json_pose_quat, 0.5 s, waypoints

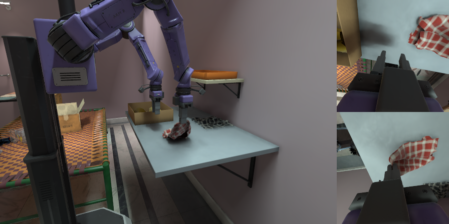R 480 -189 936, -1 1 -100, -1 100 1, 3. L 433 69 922, 0 1 -100, 0 -100 -1, 40. Base. Camera 129 -902 1191, 35 90 -26, 93 -37 -1
{"right": {"position": [0.480, -0.189, 0.936], "rotation": [0.003, 0.003, -1.000, -0.003], "gripper": 0.003}, "left": {"position": [0.433, 0.069, 0.922], "rotation": [0.005, -1.000, -0.001, 0.001], "gripper": 0.040}, "base": [0.000, 0.000, 0.000]}

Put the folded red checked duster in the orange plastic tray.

{"right": {"rotation": [0.003, 0.002, -1.000, -0.003]}, "left": {"position": [0.460, -0.020, 0.866], "rotation": [0.001, -1.000, -0.001, 0.000]}}
